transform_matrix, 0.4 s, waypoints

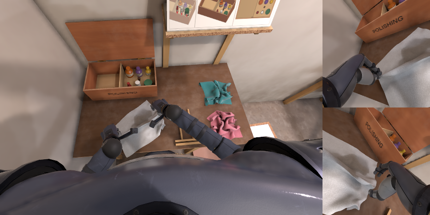R 403 -15 55, 2 1 -100, 87 49 2, 50, tips 16 14 124, 25 79 126, 6 79 126, -10 40 66, -21 39 59. L 289 207 77, 0 0 -100, -87 -49 0, 0, tips 13 -41 124, 24 -46 124, 6 -48 125, -10 -43 56, -22 -42 51. Base. Head -6 66. Camera 109 -6 781, 41 -4 -91, -10 -100 0
right matrix: -0.494 0.869 0.021 0.403 0.869 0.494 0.013 -0.015 0.001 0.025 -1.000 0.055; gripper: 0.050; thumb: 0.016 0.014 0.124; index: 0.025 0.079 0.126; middle: 0.006 0.079 0.126; ring: -0.010 0.040 0.066; little: -0.021 0.039 0.059
left matrix: 0.491 -0.871 0.002 0.289 -0.871 -0.491 -0.005 0.207 0.005 0.000 -1.000 0.077; gripper: 0.000; thumb: 0.013 -0.041 0.124; index: 0.024 -0.046 0.124; middle: 0.006 -0.048 0.125; ring: -0.010 -0.043 0.056; little: -0.022 -0.042 0.051
base: 0.000 0.000 0.000
head: -0.100 1.149

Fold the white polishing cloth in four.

right matrix: -0.494 0.869 0.021 0.403 0.869 0.494 0.013 -0.015 0.001 0.025 -1.000 0.041; gripper: 0.048; thumb: 0.015 0.014 0.124; index: 0.024 0.078 0.126; middle: 0.006 0.078 0.126; ring: -0.010 0.040 0.065; little: -0.021 0.039 0.060
left thumb: 0.022 -0.085 0.096; index: 0.015 -0.025 0.112; middle: 0.003 -0.027 0.110; little: -0.021 -0.041 0.052
